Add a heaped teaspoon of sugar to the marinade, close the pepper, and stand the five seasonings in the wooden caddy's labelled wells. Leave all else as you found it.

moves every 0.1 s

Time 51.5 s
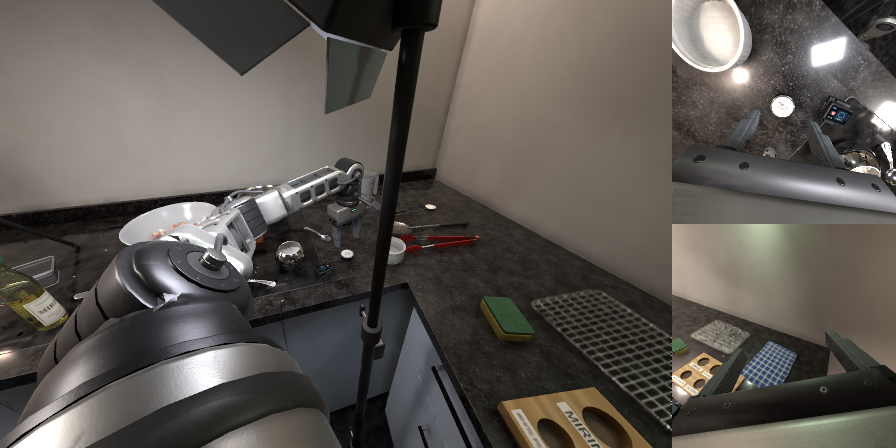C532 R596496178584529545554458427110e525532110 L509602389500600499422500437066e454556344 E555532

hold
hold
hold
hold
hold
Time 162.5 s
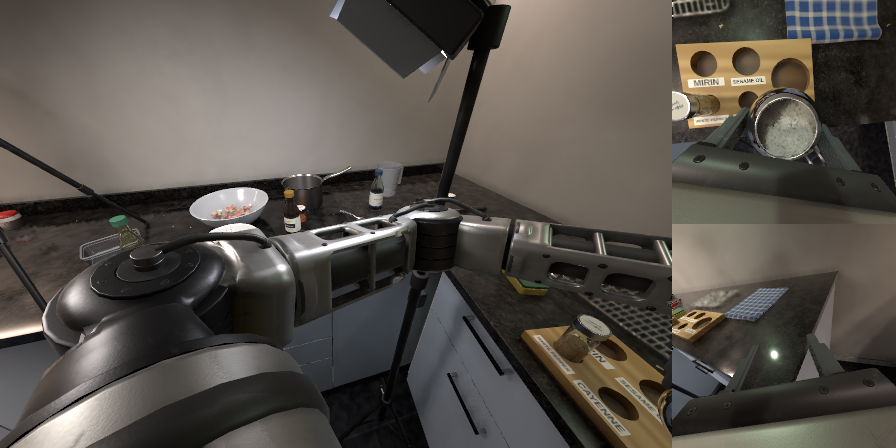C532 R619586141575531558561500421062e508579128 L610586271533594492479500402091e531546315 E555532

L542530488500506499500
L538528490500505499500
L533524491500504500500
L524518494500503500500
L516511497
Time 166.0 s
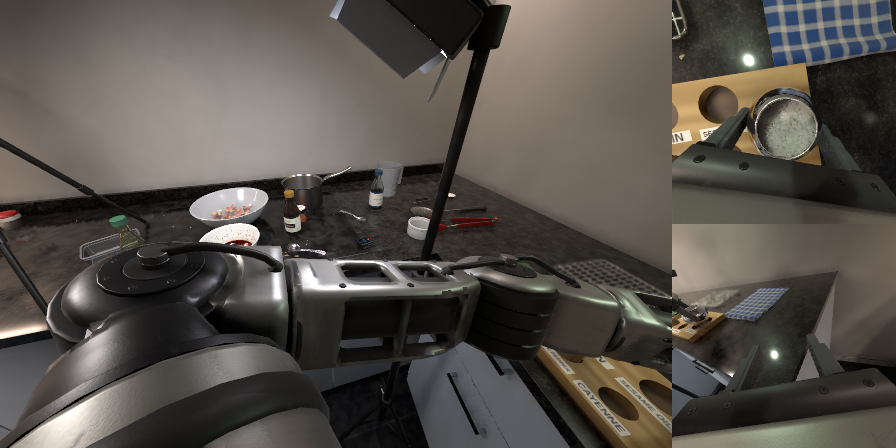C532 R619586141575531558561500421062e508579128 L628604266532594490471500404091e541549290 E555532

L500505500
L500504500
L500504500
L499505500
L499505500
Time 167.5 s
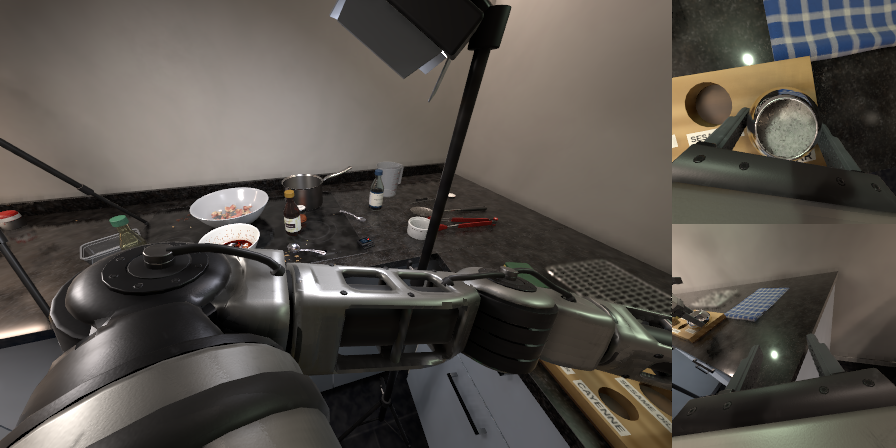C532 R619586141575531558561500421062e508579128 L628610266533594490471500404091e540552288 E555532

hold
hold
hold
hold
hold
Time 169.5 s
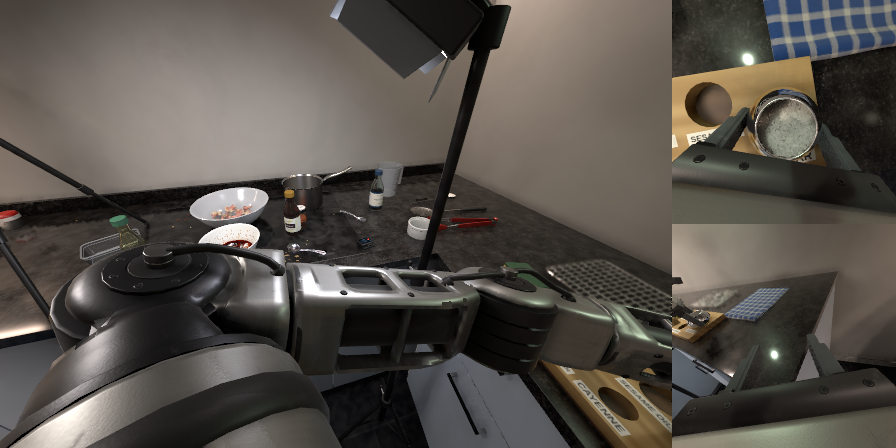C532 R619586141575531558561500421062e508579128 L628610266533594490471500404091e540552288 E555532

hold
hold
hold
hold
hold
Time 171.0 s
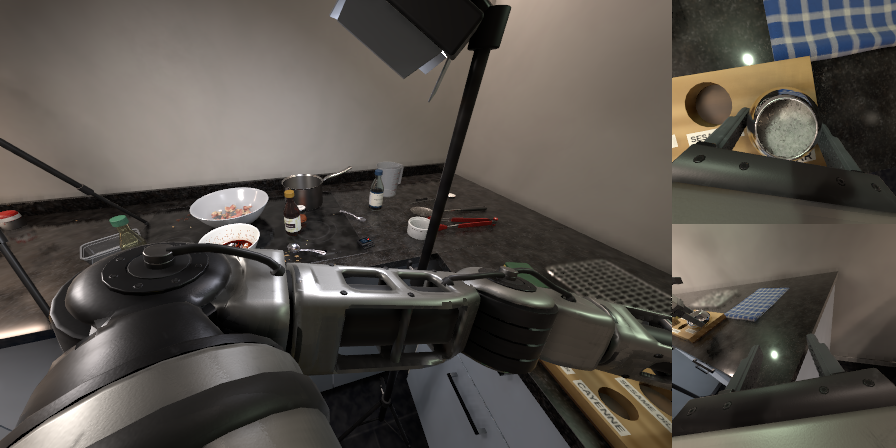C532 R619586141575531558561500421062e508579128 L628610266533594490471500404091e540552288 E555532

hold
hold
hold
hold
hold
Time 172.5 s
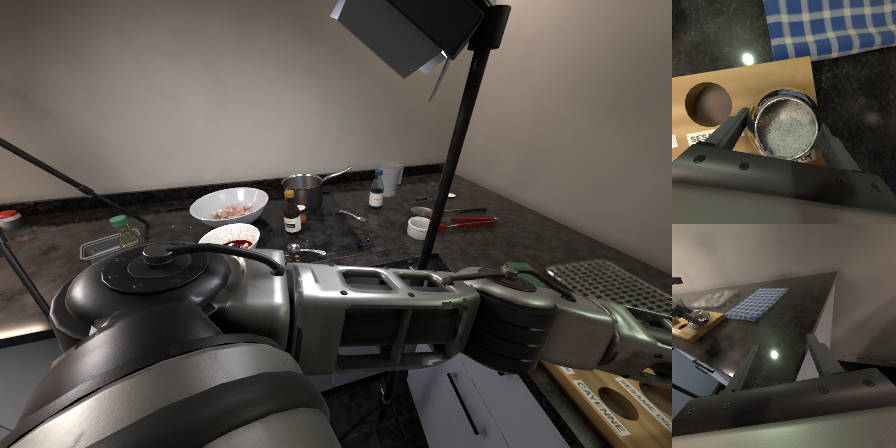C532 R619586141575531558561500421062e508579128 L628610266533594490471500404091e540552288 E555532

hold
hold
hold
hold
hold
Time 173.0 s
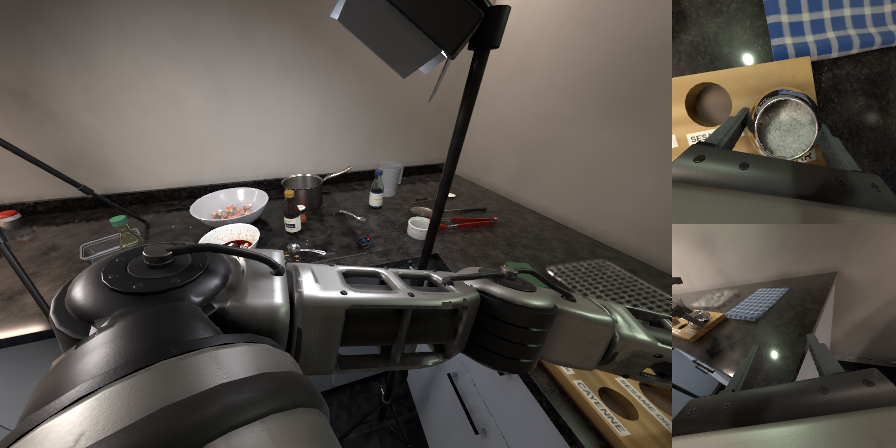C532 R619586141575531558561500421062e508579128 L628610266533594490471500404091e540552288 E555532

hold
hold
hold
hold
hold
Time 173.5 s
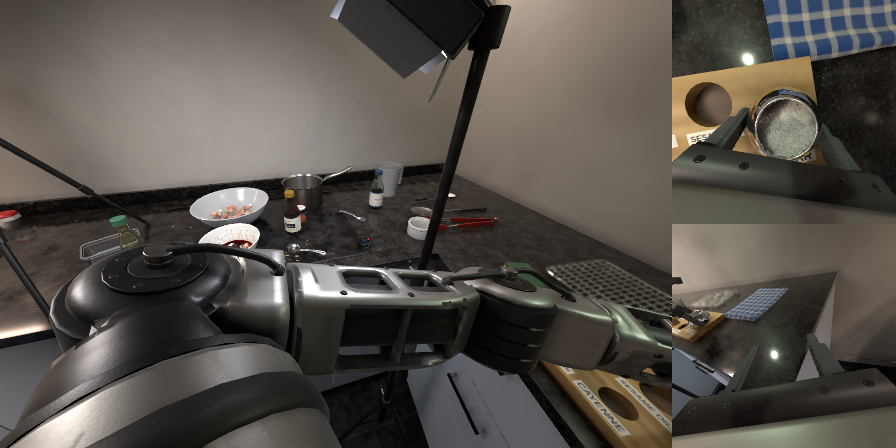C532 R619586141575531558561500421062e508579128 L628610266533594490471500404091e540552288 E555532

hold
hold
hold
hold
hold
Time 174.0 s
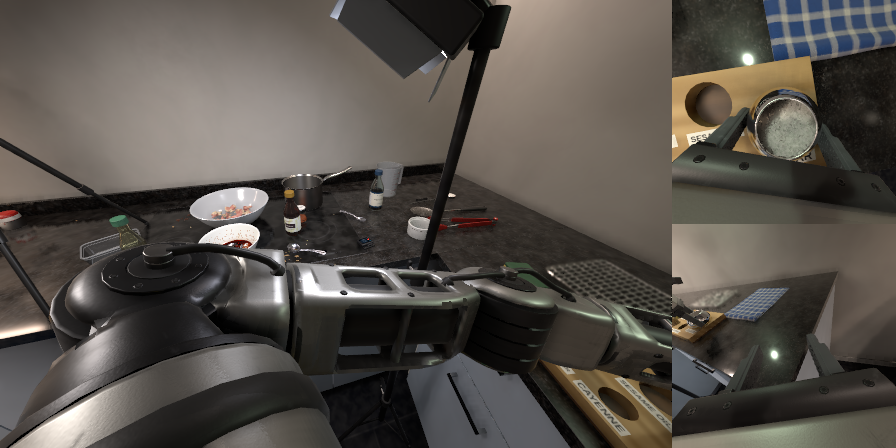C532 R619586141575531558561500421062e508579128 L628610266533594490471500404091e540552288 E555532

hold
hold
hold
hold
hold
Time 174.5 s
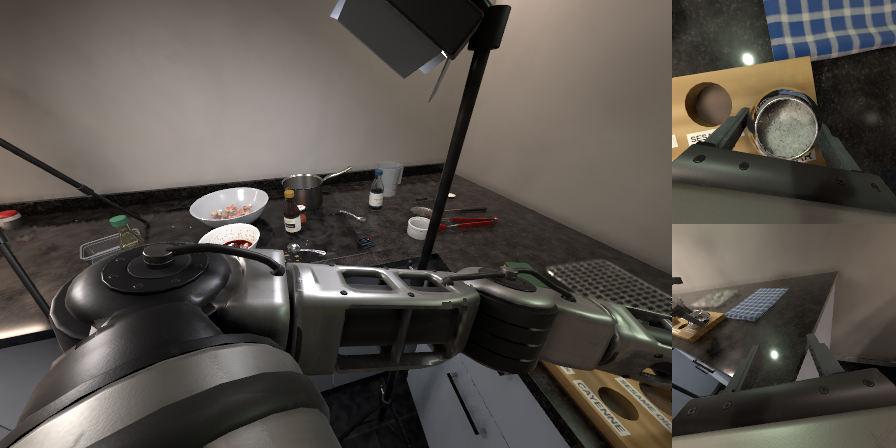C532 R619586141575531558561500421062e508579128 L628610266533594490471500404091e540552288 E555532

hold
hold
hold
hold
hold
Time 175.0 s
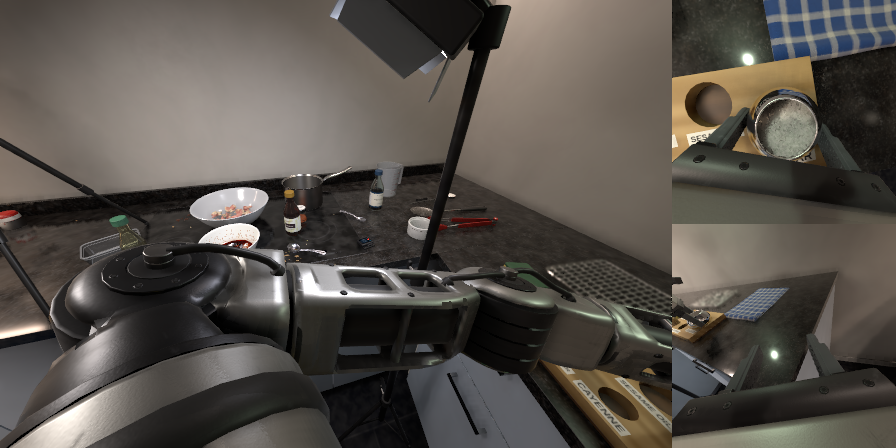C532 R619586141575531558561500421062e508579128 L628610266533594490471500404091e540552288 E555532

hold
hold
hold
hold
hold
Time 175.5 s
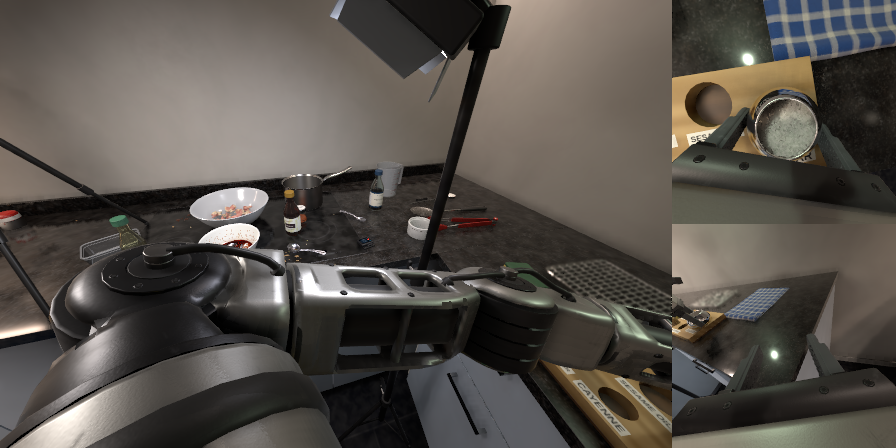C532 R619586141575531558561500421062e508579128 L628610266533594490471500404091e540552288 E555532

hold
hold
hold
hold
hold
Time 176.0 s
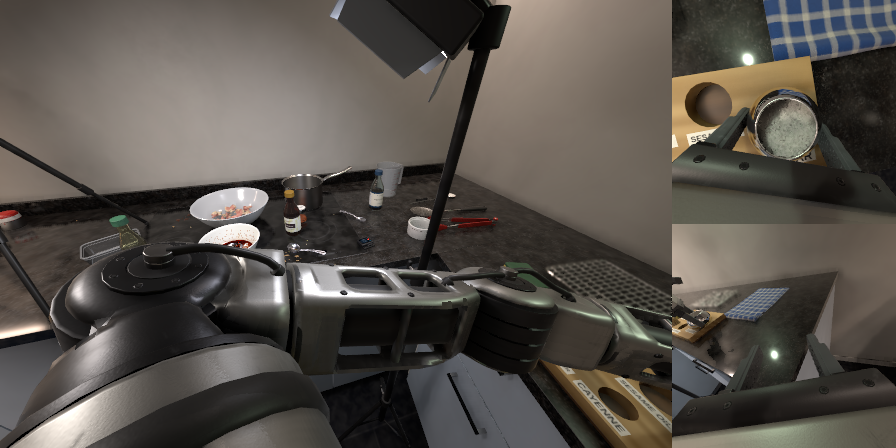C532 R619586141575531558561500421062e508579128 L628610266533594490471500404091e540552288 E555532

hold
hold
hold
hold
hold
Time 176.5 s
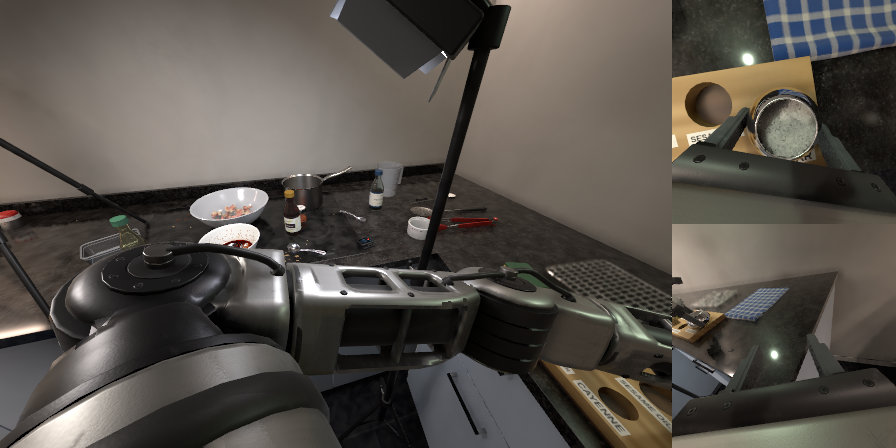C532 R619586141575531558561500421062e508579128 L628610266533594490471500404091e540552288 E555532

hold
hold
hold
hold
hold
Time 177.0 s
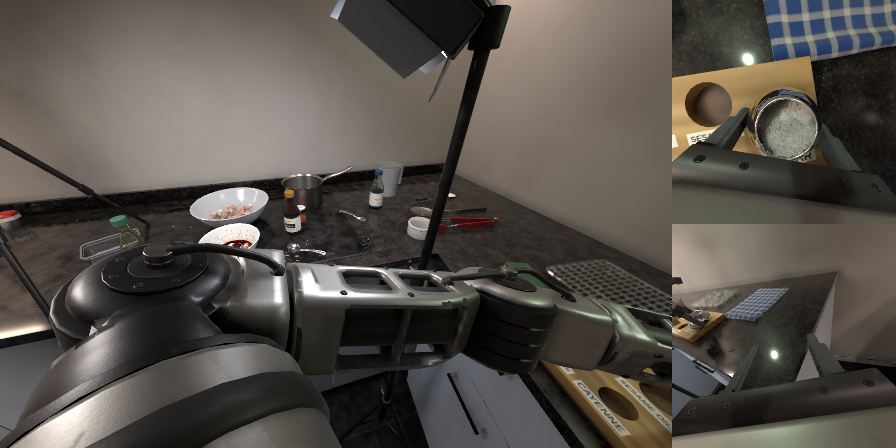C532 R619586141575531558561500421062e508579128 L628610266533594490471500404091e540552288 E555532

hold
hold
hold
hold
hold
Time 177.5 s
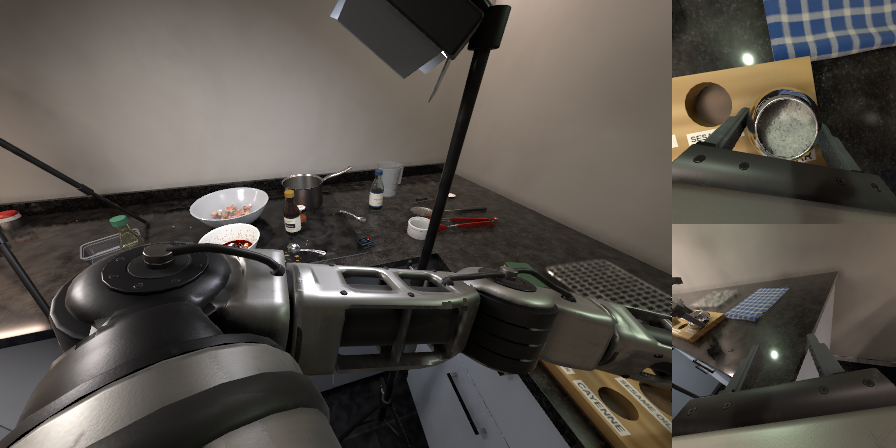C532 R619586141575531558561500421062e508579128 L628610266533594490471500404091e540552288 E555532

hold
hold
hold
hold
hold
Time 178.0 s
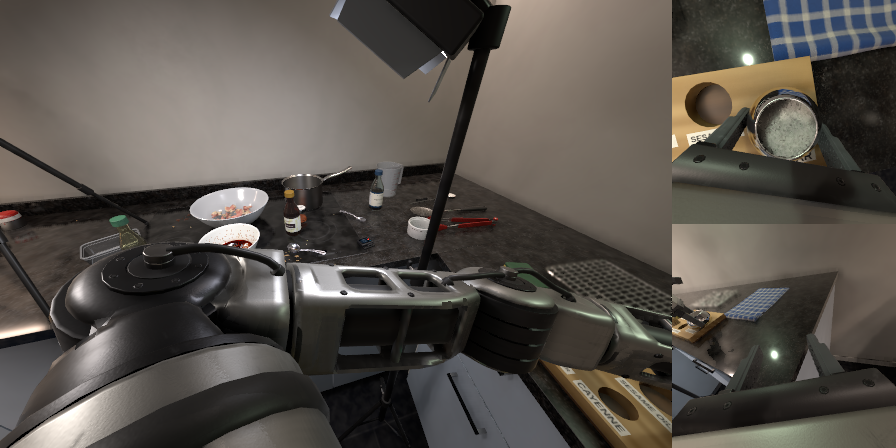C532 R619586141575531558561500421062e508579128 L628610266533594490471500404091e540552288 E555532

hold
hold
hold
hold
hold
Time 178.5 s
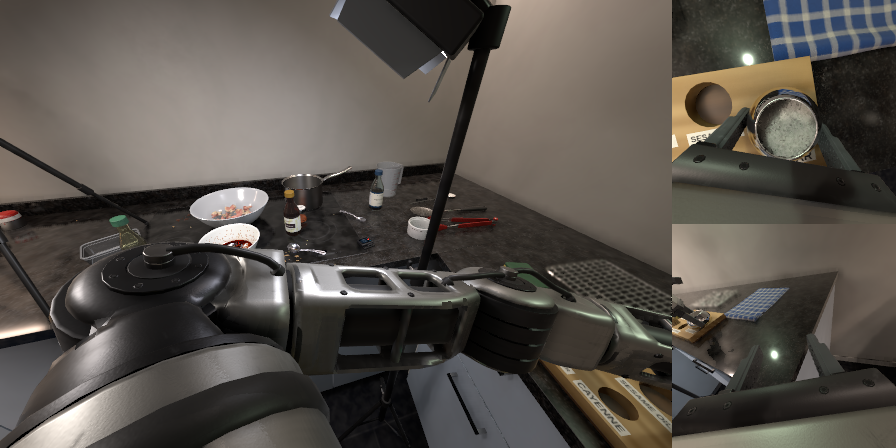C532 R619586141575531558561500421062e508579128 L628610266533594490471500404091e540552288 E555532

L500499500
hold
hold
hold
L500500500500500500519
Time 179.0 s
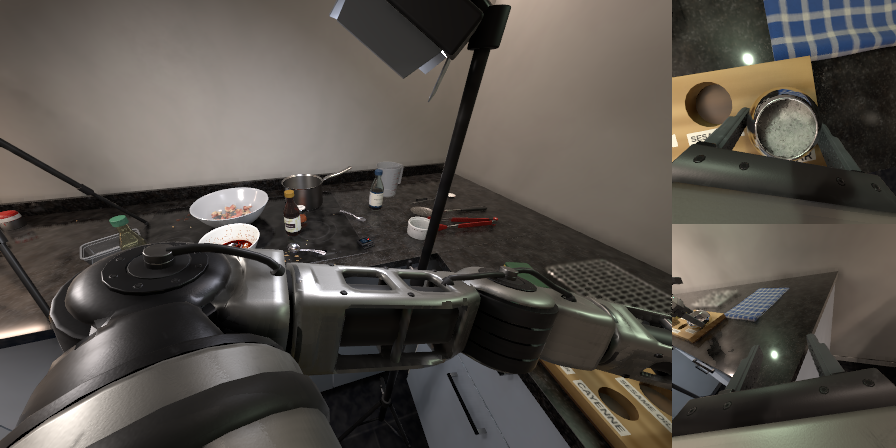C532 R619586141575531558561500421062e508579128 L628610266533594490471500404091e540552288 E555532

hold
hold
hold
hold
hold
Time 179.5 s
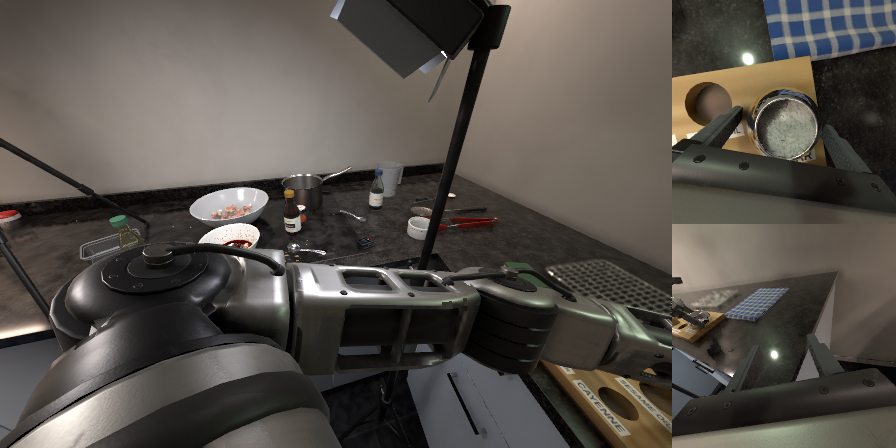C532 R619586141575531558561500421062e508579128 L628610266533594490471500404110e540552288 E555532

hold
L498494501
L495487502
L491478503
L487472503
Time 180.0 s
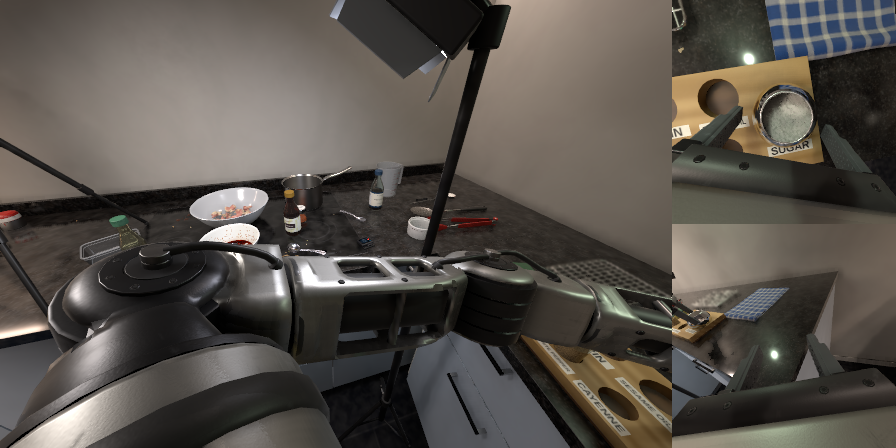C532 R619586141575531558561500421062e508579128 L625603267533594490471500404110e539551294 E555532

L478472504500497499500
L467478504499492499500
L456483506499489500500
L450486506500487500500
L447488508500486500500
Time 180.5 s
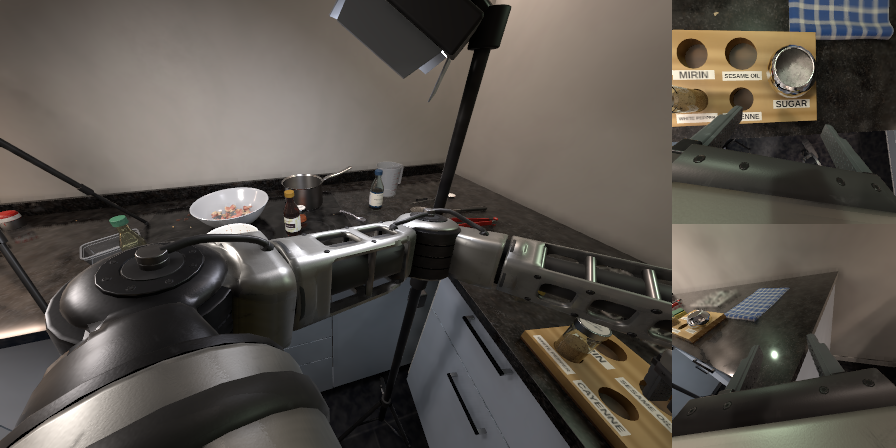C532 R619586141575531558561500421062e508579128 L604592270536593496488500401110e530549315 E555532

L447489510500485500497
L448490515499485500500
L449491520500485499495
L451493526500486500500
L454495531500486500495
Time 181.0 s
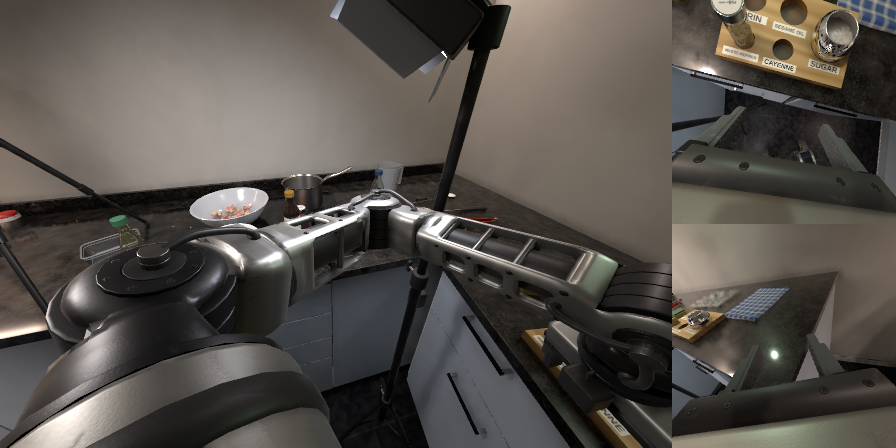C532 R619586141575531558561500421062e508579128 L577587281538592506515500401097e515549332 E555532

L457497535500487500500
L459499538500487500496
L460499540500487500500
L461499541500487500496
L461499541500487500500
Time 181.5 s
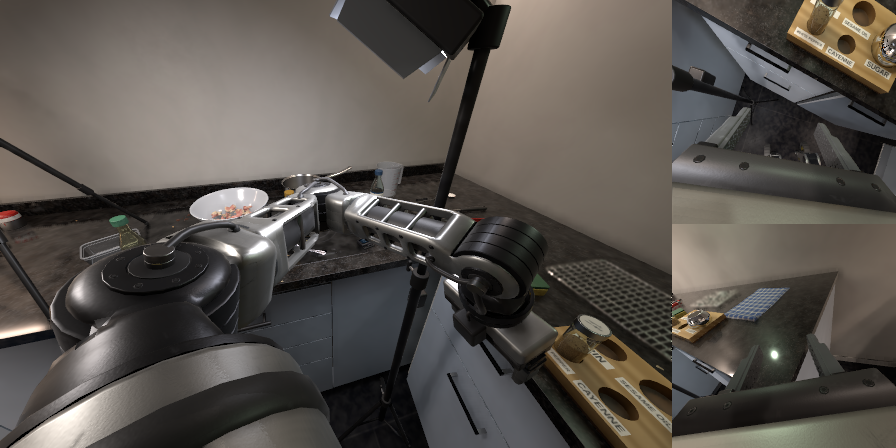C532 R619586141575531558561500421062e508579128 L555586302537592515538500407089e491549345 E555532

L461498540500488500496
L460498540500488500500
L460499540501487500496
L461498540501487500500
L461498540501488500496
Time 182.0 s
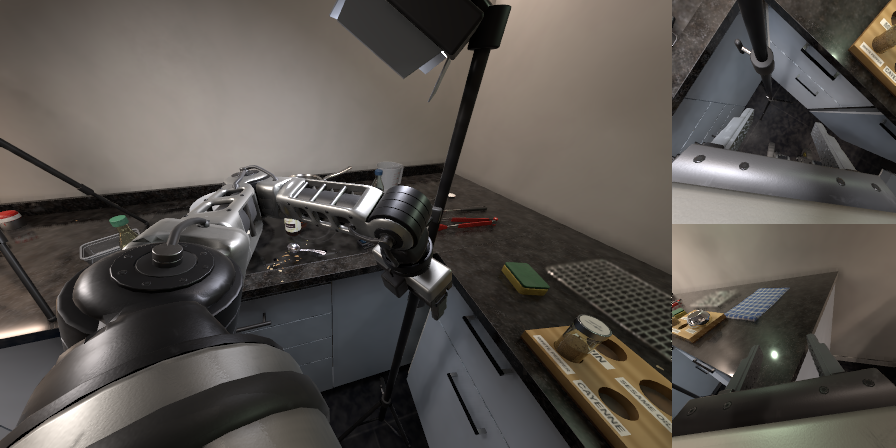C532 R619586141575531558561500421062e508579128 L534585323533591523558500419077e459545348 E555532

L460497540501488500500
L459497539501487500496
L458496538500486499500
L458495538501485499496
L457493537501485500500
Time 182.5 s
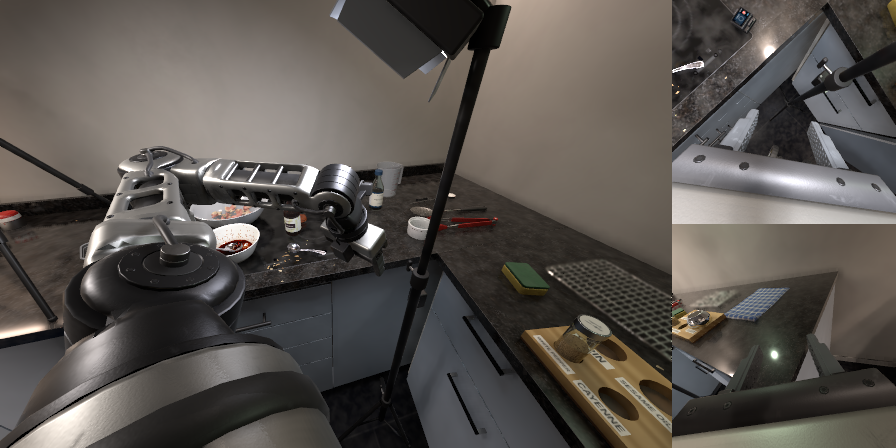C532 R619586141575531558561500421062e508579128 L512582344527591532577500436069e428534337 E555532

L456492535501485500496e461482468
L455491534501484500500e466487468
L454490533501483500495
L454489532501483500500
L454489531501483500500
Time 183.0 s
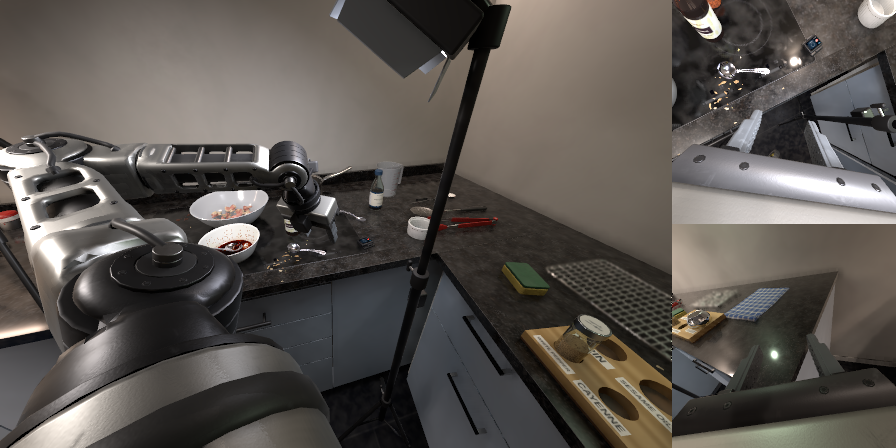C532 R619586141575531558561500421062e508579128 L487577362517590540593500462060e410526320 E555532

L453487529501483500500
L452486528502482500500
L452485526502481500500e489497480
L452485524501481500500
L451487521501481500500
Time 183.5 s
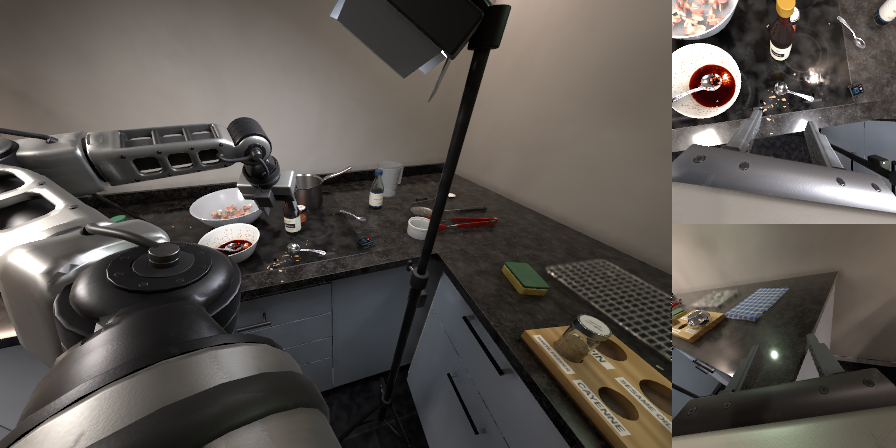C532 R619586141575531558561500421062e508579128 L461569376502589545600500495060e403523308 E555532

L452488518502481500500
L452489514502481501500
L453490511501481501500
L453491507501481501500e496497488
L454492504502481500500e495499486
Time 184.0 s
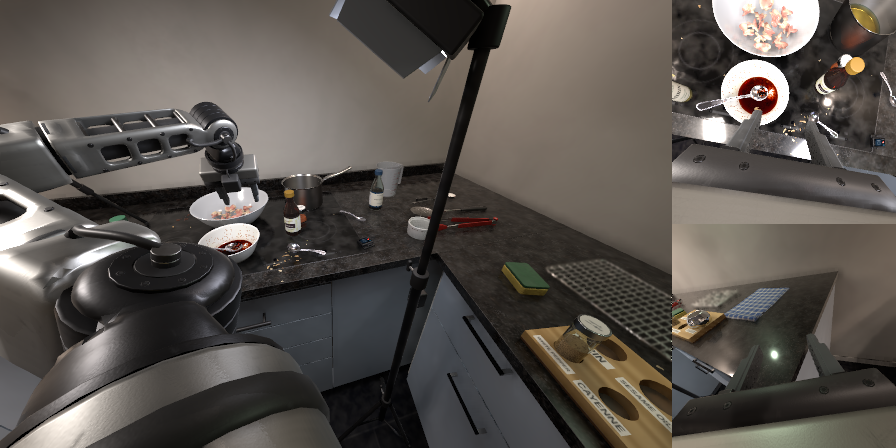C532 R619586141575531558561500421062e508579128 L436564382485588545595500531060e400520300 E555532

L454494501502481501500e496498487
L454495498501481501500e497496488
L455496496501481501500e497497488
L455497493501482501500
L455498490501482501500
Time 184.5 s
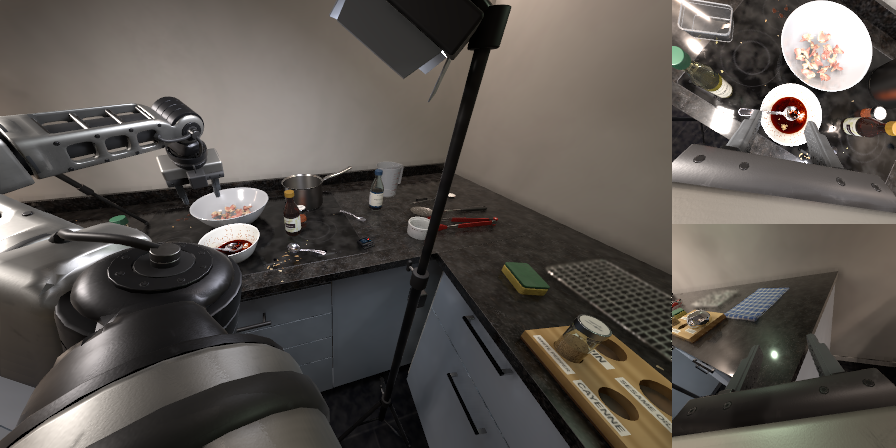C532 R619586141575531558561500421062e508579128 L411562380470587539579500561060e399519293 E555532

L456498488501481501500
L457499486501481501500
L457501484501481501500
L457501482500481501500e498500489
L457501482500481502500e498502491
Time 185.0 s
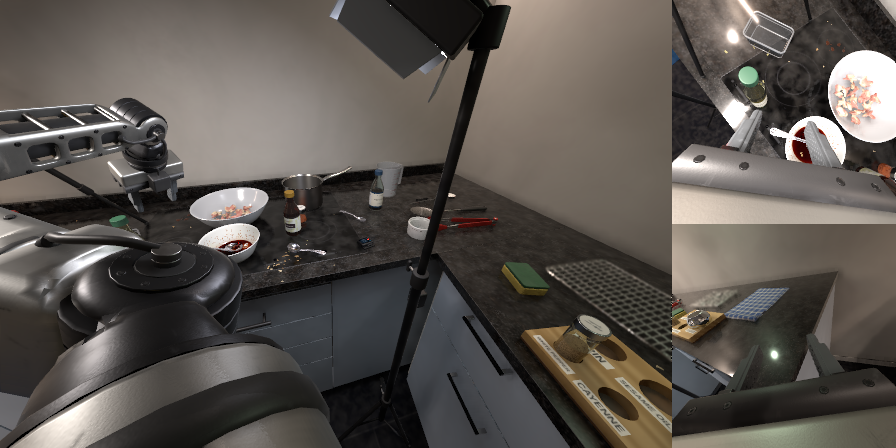C532 R619586141575531558561500421062e508579128 L387562372456586527553500585060e398517287 E555532

L459501483501482502500
L463501484501484501500
L473500487500488501500
L482500492500492501500
L491500496500496500500
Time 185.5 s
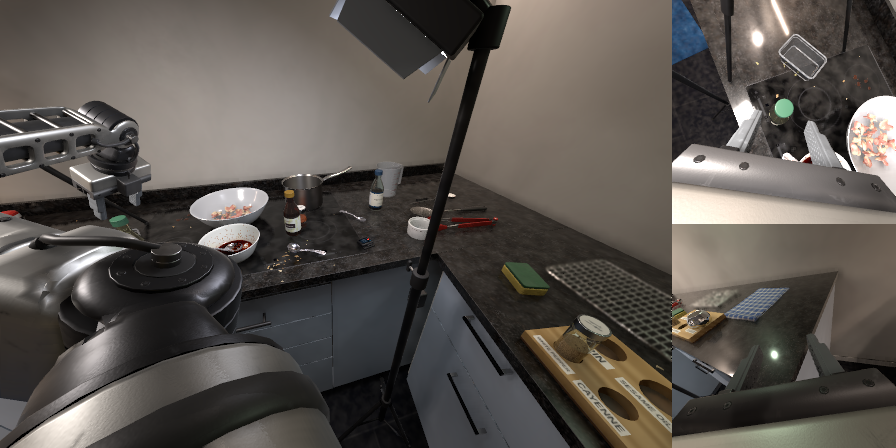C532 R619587141575531558561500421062e508579128 L372562365450585517531500595060e397517284 E555532

L497500499
hold
hold
hold
hold
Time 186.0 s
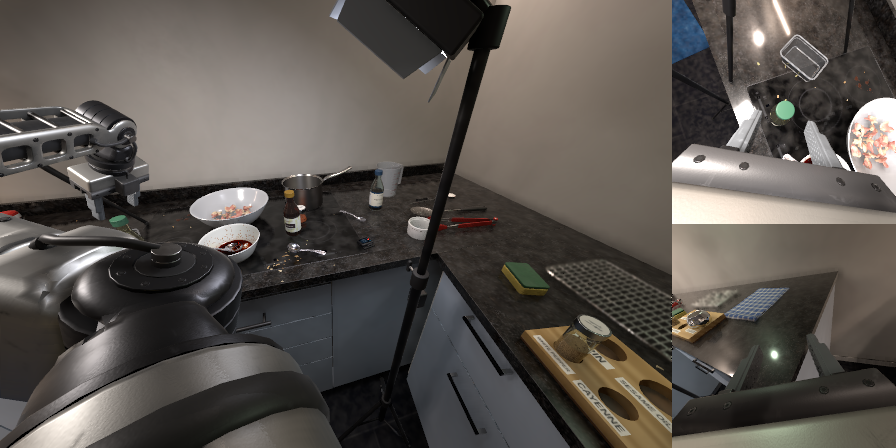C532 R619586141575531558561500421062e508579128 L372562365450585517531500595060e397517284 E555532

hold
hold
hold
hold
hold
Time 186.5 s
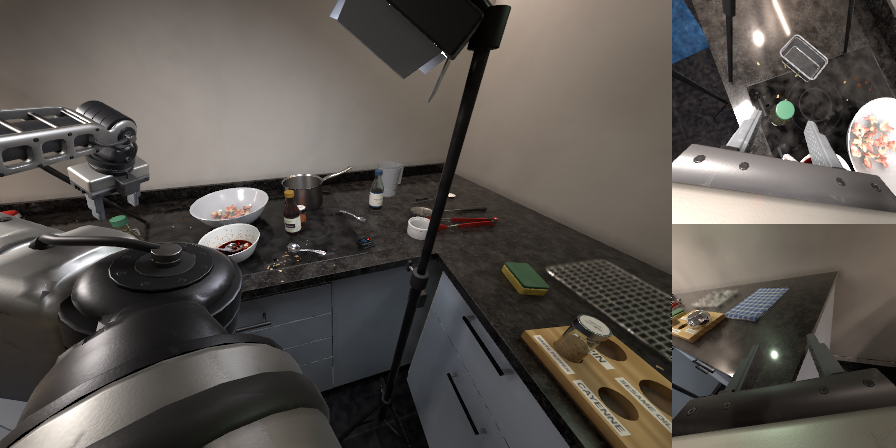C532 R619586141575531558561500421062e508579128 L372562365450585517531500595060e397517284 E555532

hold
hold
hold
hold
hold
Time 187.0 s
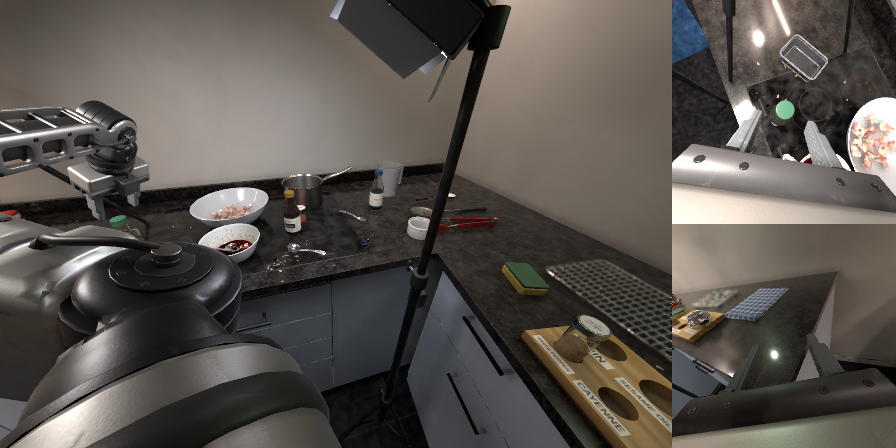C532 R619586141575531558561500421062e508579128 L372562365450585517531500595060e397517284 E555532

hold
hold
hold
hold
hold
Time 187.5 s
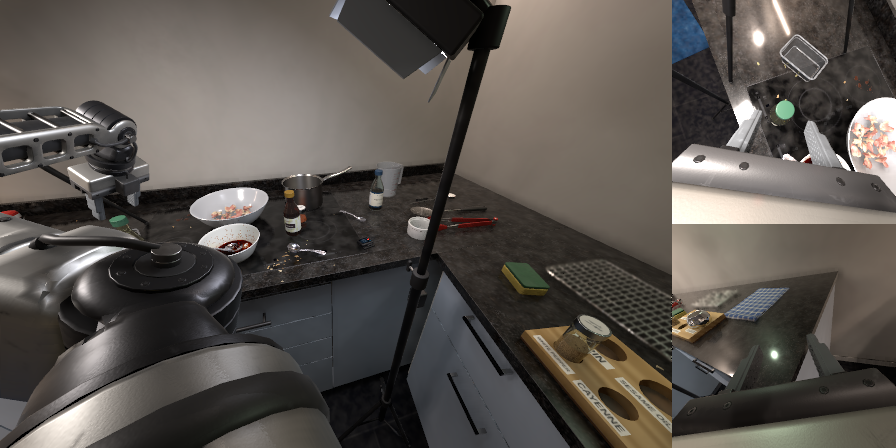C532 R619586141575531558561500421062e508579128 L372562365450585517531500595060e397517284 E555532

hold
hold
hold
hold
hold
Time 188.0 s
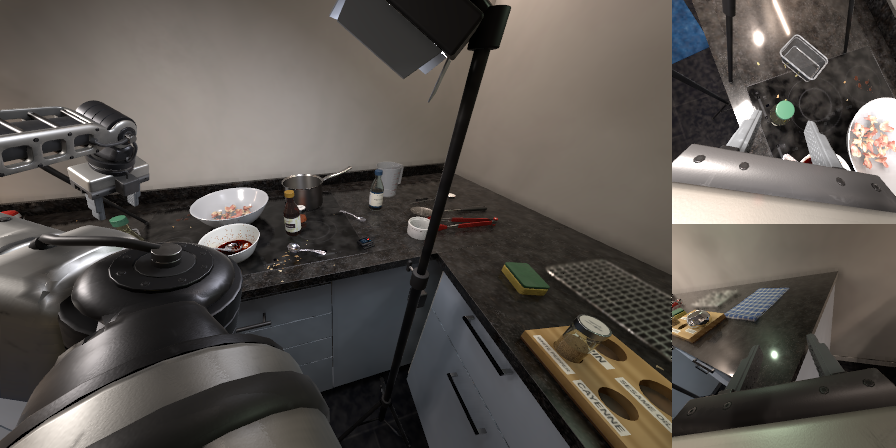C532 R619586141575531558561500421062e508579128 L372562365450585517531500595060e397517284 E555532

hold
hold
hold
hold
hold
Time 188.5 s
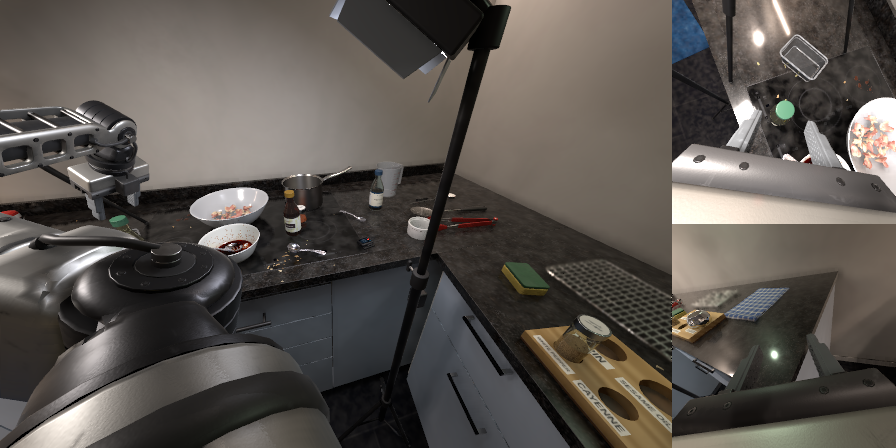C532 R619586141575531558561500421062e508579128 L372562365450585517531500595060e397517284 E555532

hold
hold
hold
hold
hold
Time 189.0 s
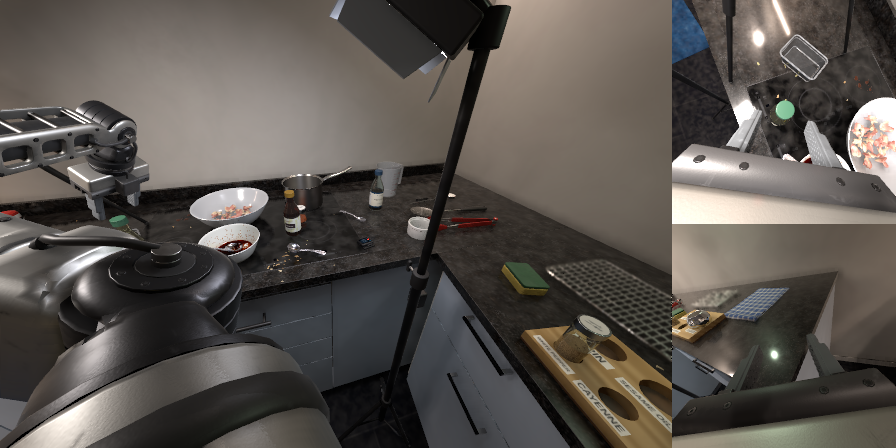C532 R619586141575531558561500421062e508579128 L372562365450585517531500595060e397517284 E555532

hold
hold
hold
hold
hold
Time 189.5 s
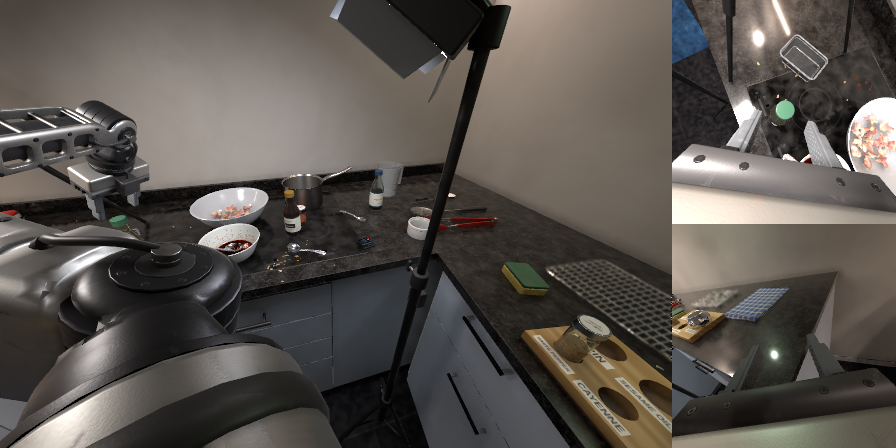C532 R619586141575531558561500421062e508579128 L372562365450585517531500595060e397517284 E555532

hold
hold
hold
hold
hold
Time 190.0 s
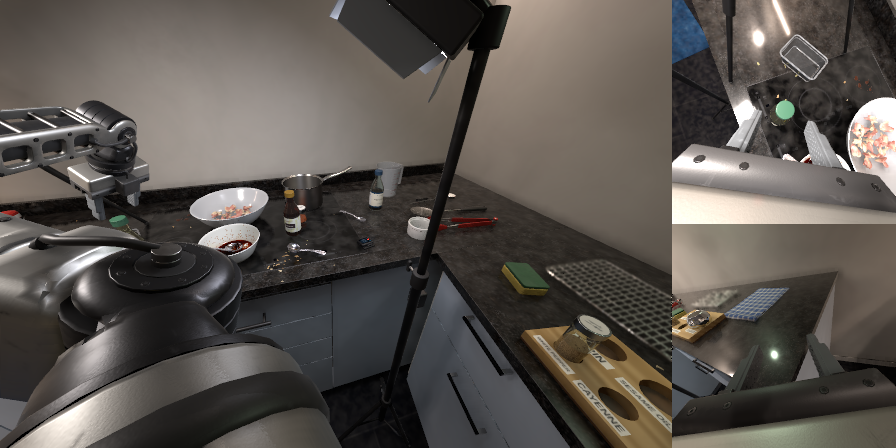C532 R619586141575531558561500421062e508579128 L372562365450585517531500595060e397517284 E555532

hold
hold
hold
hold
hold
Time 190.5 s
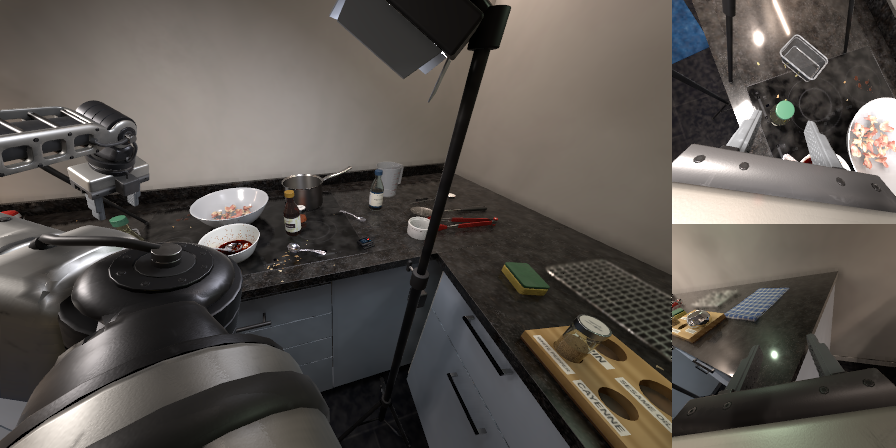C532 R619586141575531558561500421062e508579128 L372562365450585517531500595060e397517284 E555532

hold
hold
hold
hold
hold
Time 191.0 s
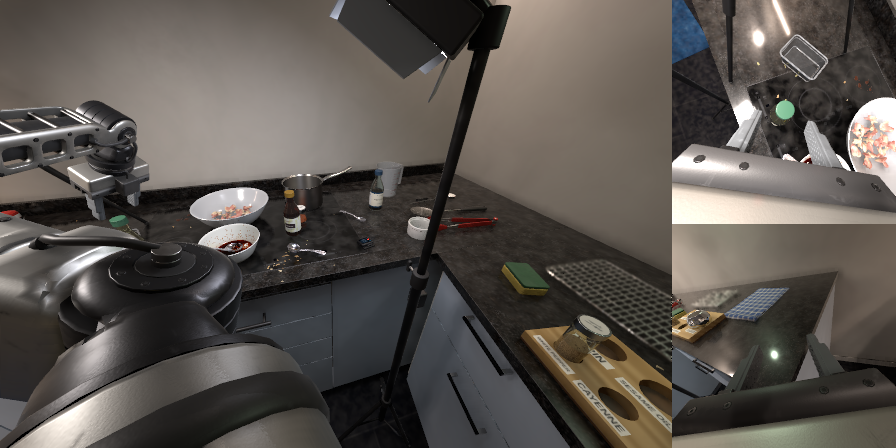C532 R619586141575531558561500421062e508579128 L372562365450585517531500595060e397517284 E555532

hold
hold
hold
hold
L499501500
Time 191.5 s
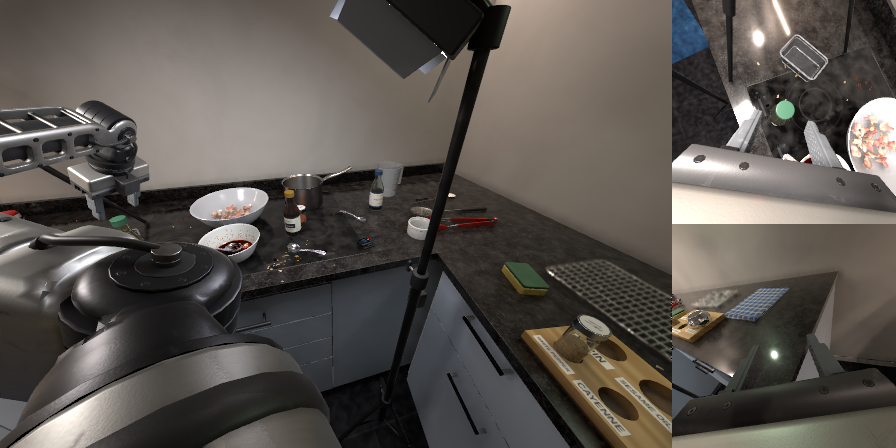C532 R619586141575531558561500421062e508579128 L372562365450585517531500595060e397517284 E555532

L497505501
L495510502
L492515503500499501500
L490518504
L490519504
